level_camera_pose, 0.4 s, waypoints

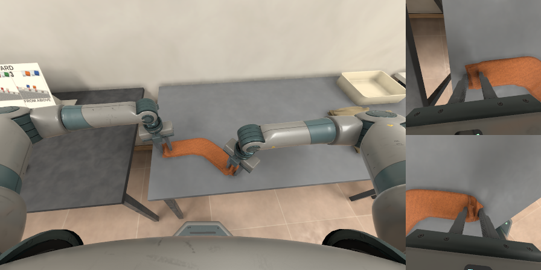R 132 658 283, -5 100 4, 70 7 -71, 36. L -177 658 387, 6 100 1, 98 -6 21, 35. Base. Head 0 54. Camera 1473, 0 82 58, 100 0 0
R533665321495600504570507429036 L456664347506600501598494521035 B500500500 E500500

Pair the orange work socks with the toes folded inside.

R531665322495600505570507429026 L458665347507600501598493521026 E500499
